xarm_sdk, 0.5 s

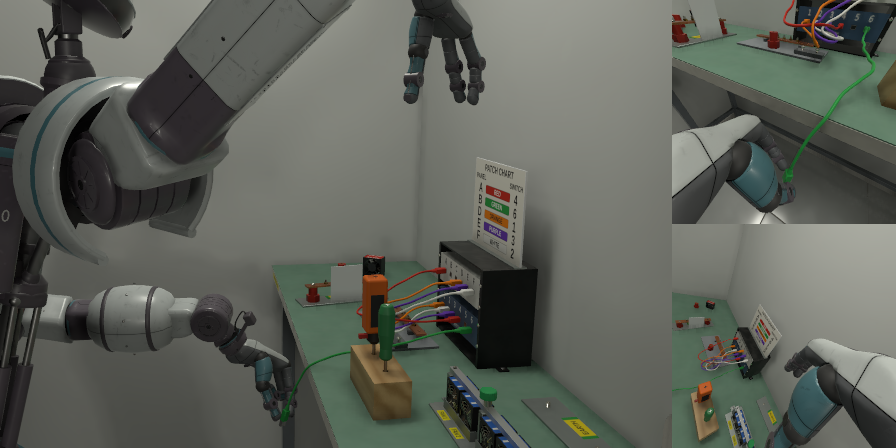R 500 -334 1457, 0 0 -100, 100 0 0, 119, tips 21 -14 152, 30 130 154, 6 130 155. L 534 65 775, -12 -54 -83, -97 -12 23, 11, tips 21 -36 154, 23 -80 155, 9 -54 93. Base. Camera -442 -1000 1470, 72 67 -19, 69 -73 2
right.set_servo_cartesian([500.1, -333.7, 1456.5, -179.9, 0.1, 90.0])
right.set_gripper_position(850)
right.move_thumb(21.3, -13.6, 151.9)
right.move_index(30.0, 129.6, 153.6)
right.move_middle(5.7, 130.3, 154.5)
left.set_servo_cartesian([534.1, 65.2, 775.1, 164.8, -30.5, -74.9])
left.set_gripper_position(77)
left.move_thumb(21.2, -35.8, 153.5)
left.move_index(23.4, -79.6, 154.9)
left.move_middle(8.8, -54.2, 92.9)
base.move(0.0, 0.0, 0.0)

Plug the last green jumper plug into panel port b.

left.set_servo_cartesian([533.9, 62.0, 773.5, 164.8, -30.5, -74.9])
left.set_gripper_position(13)
left.move_thumb(21.2, -42.8, 153.5)
left.move_index(23.4, -74.6, 154.9)
left.move_middle(8.8, -54.1, 93.0)
